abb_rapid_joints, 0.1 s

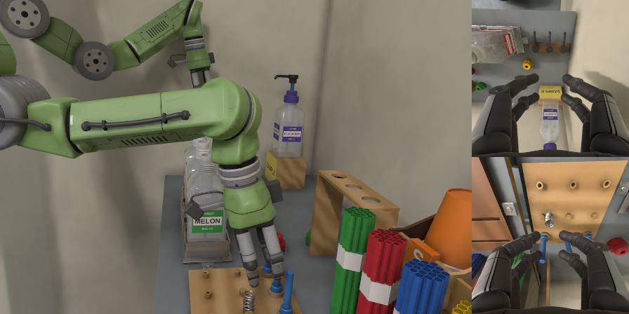R joints 17 -4 18 86 151 102 47, 501 -314 841, 26 -3 -97, 10 99 0, 28, tips 18 -23 146, 18 22 146, -18 22 146, -18 -22 146. L joints 17 -2 46 80 124 149 8, 527 314 1024, 21 -2 -98, 11 99 0, 36, tips 18 26 147, 18 -26 146, -18 -26 146, -18 26 146. Torso joints 804. Base. Camera 314 -778 1156, 27 92 -27, 96 -27 5
T_ROB_R: MoveAbsJ [17.2,-4.0,18.1,85.6,151.1,102.4,47.0], vmax, fine, tool0;
T_ROB_R: g_MoveTo 28.3;
T_ROB_R: Set_thumb [18.4,-22.5,146.4];
T_ROB_R: Set_index [18.4,21.8,146.2];
T_ROB_R: Set_middle [-18.4,21.5,146.4];
T_ROB_R: Set_ring [-18.4,-22.0,146.2];
T_ROB_L: MoveAbsJ [17.2,-1.6,46.3,79.7,124.0,149.3,7.6], vmax, fine, tool0;
T_ROB_L: g_MoveTo 36.2;
T_ROB_L: Set_thumb [18.5,26.2,146.6];
T_ROB_L: Set_index [18.4,-26.1,146.4];
T_ROB_L: Set_middle [-18.4,-26.5,146.4];
T_ROB_L: Set_ring [-18.4,26.5,146.4];
Set_torso [804.4];
Set_base [0.0,0.0,0.0];

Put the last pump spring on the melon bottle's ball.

T_ROB_R: MoveAbsJ [17.3,-3.6,17.4,84.8,151.7,101.0,47.8], vmax, fine, tool0;
T_ROB_R: g_MoveTo 28.4;
T_ROB_R: Set_thumb [18.4,-22.6,146.4];
T_ROB_R: Set_index [18.4,22.5,146.2];
T_ROB_R: Set_middle [-18.4,21.3,146.4];
T_ROB_R: Set_ring [-18.4,-22.1,146.1];
T_ROB_L: g_MoveTo 36.5;
T_ROB_L: Set_thumb [18.7,26.6,146.6];
T_ROB_L: Set_index [18.4,-26.8,146.6];
T_ROB_L: Set_middle [-18.4,-26.5,146.7];
T_ROB_L: Set_ring [-18.4,26.8,146.3];
Set_base [0.1,-0.2,0.0];
